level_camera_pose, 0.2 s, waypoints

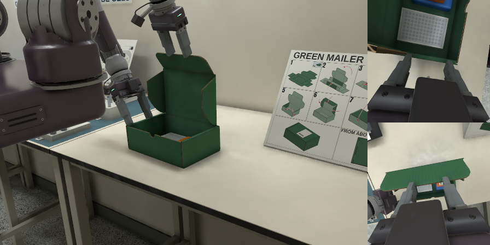R -25 155 1104, 23 94 24, 72 0 -70, 56. L -165 364 1165, 34 88 -33, -69 0 -72, 69. Base. Camera 448, -2 32 95, 100 6 0
R494539526523594524572500430056 L459591541534588467431500428069 B500500500

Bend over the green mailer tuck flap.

R491546523522595523572500430056 L459592541533588467431499428070
